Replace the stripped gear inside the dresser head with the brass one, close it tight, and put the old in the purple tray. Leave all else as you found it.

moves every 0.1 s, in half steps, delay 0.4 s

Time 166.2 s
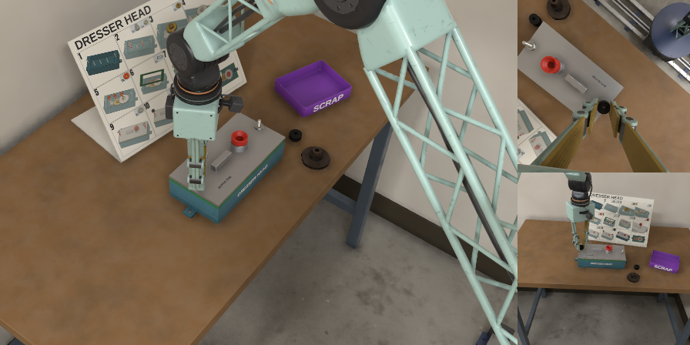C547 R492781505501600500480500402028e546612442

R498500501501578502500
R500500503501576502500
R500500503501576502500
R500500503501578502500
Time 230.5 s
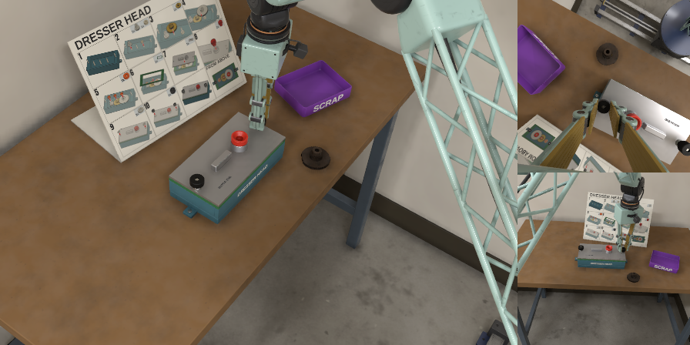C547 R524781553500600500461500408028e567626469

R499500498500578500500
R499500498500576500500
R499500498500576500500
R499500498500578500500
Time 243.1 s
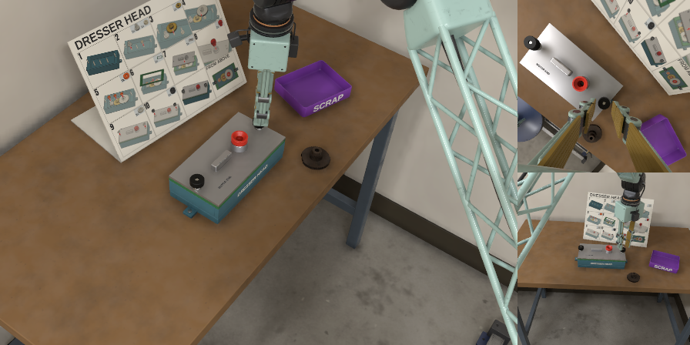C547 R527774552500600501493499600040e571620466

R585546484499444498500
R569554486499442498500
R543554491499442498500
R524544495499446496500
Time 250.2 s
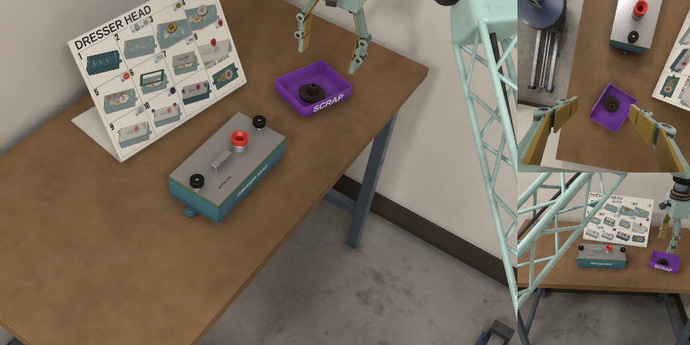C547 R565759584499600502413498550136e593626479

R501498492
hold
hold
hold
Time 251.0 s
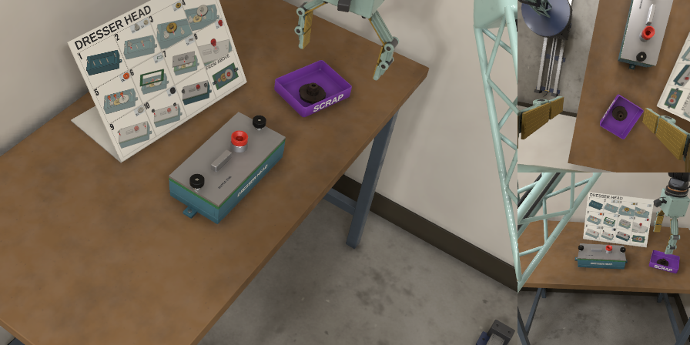C547 R568754574500600501413500550176e595616472

hold
hold
hold
hold
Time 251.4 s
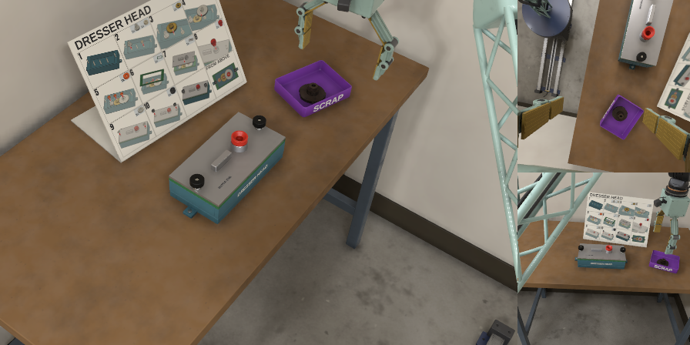C547 R568754573500600500413500550176e595616472

hold
hold
hold
hold
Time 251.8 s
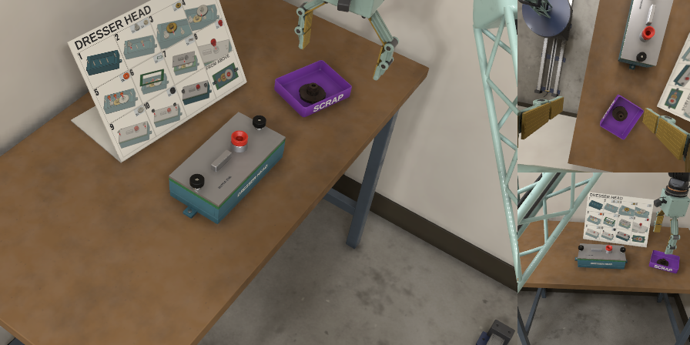C547 R568754573500600500413500550176e595616472

done
